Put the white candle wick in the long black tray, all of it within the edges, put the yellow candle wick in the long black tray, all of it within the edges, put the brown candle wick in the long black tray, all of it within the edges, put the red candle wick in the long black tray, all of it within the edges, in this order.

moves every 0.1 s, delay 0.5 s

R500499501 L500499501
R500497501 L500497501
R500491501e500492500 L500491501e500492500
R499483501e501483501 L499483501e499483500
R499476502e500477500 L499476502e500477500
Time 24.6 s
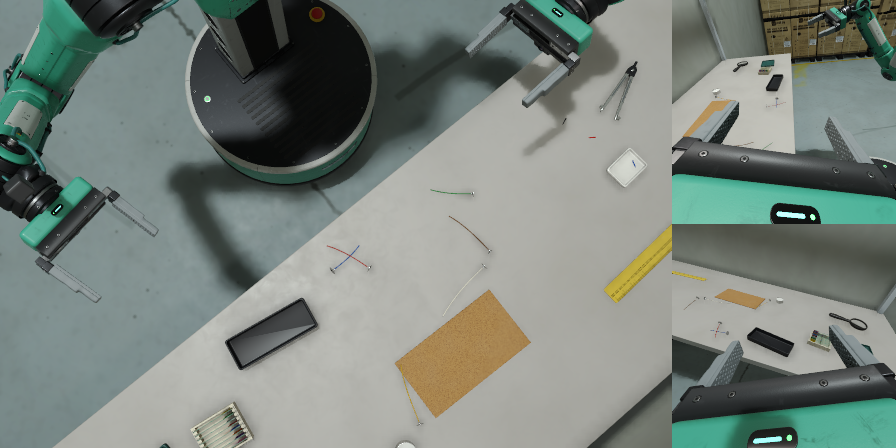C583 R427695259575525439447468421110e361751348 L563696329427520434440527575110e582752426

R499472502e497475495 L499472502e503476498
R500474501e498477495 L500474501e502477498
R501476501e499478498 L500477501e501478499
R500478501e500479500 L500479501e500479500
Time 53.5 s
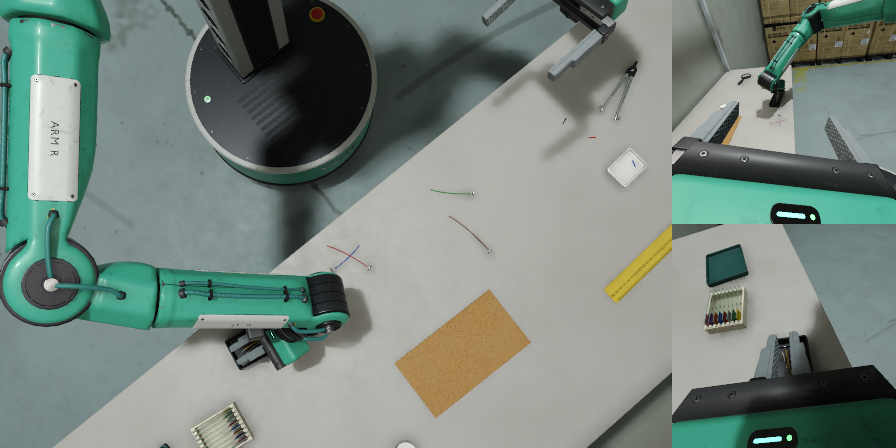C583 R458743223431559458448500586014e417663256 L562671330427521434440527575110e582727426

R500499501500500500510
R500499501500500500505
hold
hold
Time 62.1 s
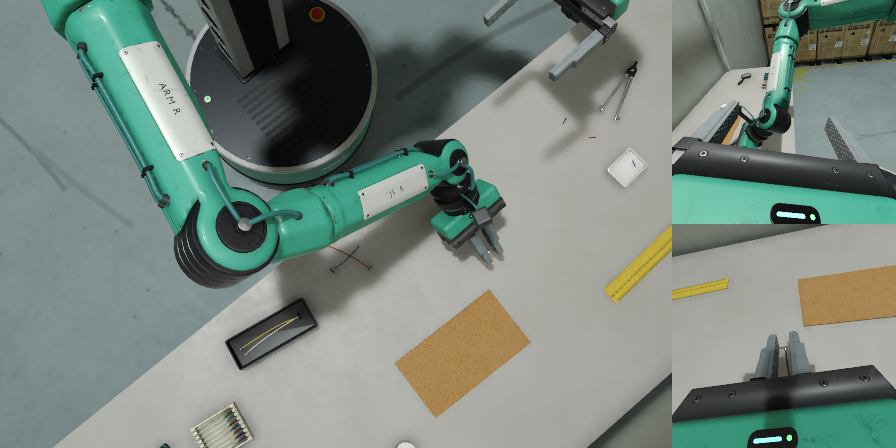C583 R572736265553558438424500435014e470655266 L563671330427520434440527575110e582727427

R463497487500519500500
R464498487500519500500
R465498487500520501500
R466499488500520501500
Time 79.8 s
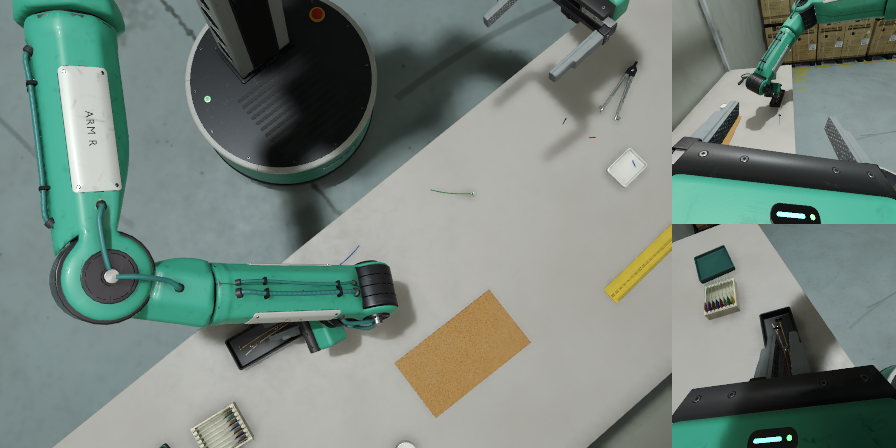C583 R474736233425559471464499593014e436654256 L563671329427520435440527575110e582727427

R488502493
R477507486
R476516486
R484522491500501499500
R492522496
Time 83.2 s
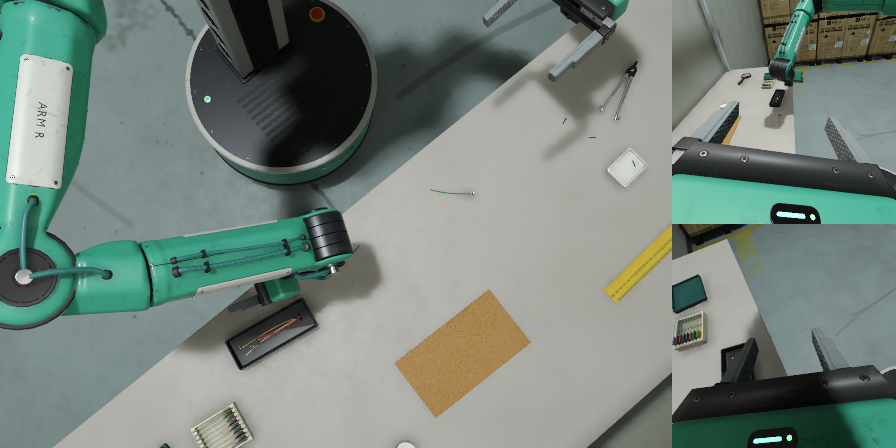C583 R456722257425560471464499593070e419640255 L563671329427520435440527575110e582727427

hold
hold
hold
hold
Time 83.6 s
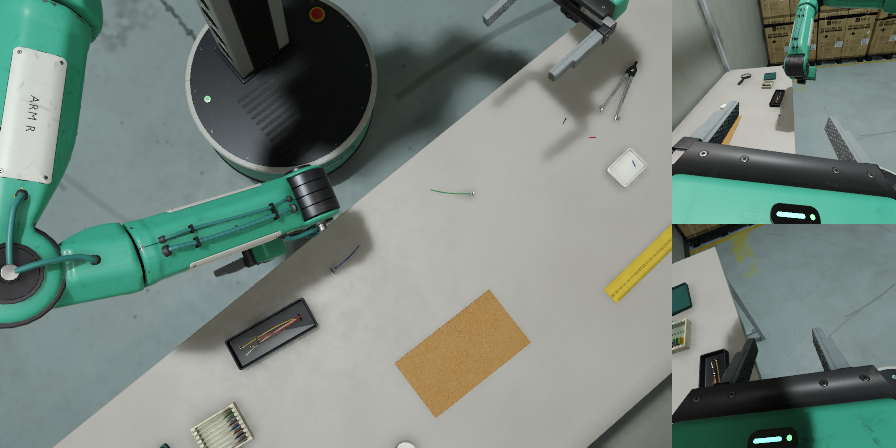C583 R452719267425560472464499593070e419637255 L563671330427520435440527575110e582727427

hold
hold
hold
hold
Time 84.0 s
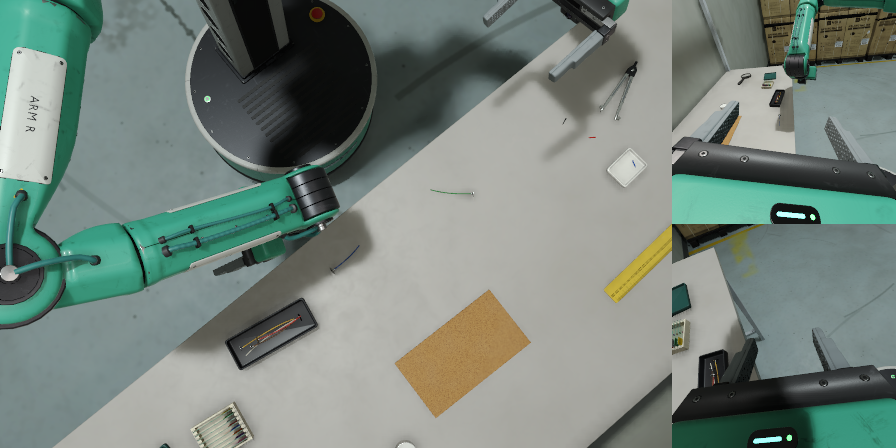C583 R452719267425560472464499593070e419637255 L563671329427520435440527575110e581727427

hold
hold
hold
hold
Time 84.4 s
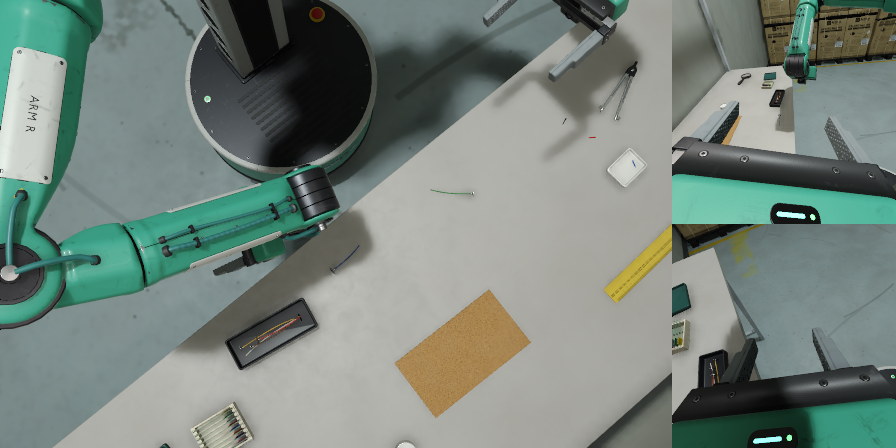C583 R452719267425560472464499593070e419637255 L563671329427520435440527575110e581727427

hold
hold
hold
hold
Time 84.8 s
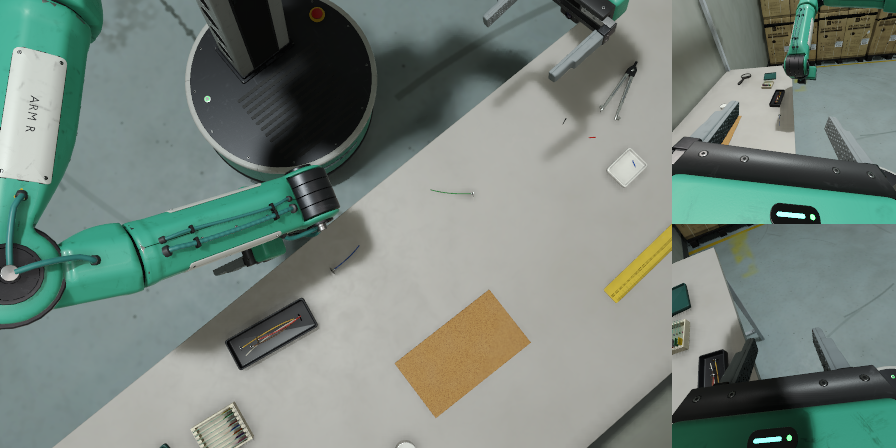C583 R452719267425560472464499593070e419637255 L563671329427520434440527575110e582727427

done
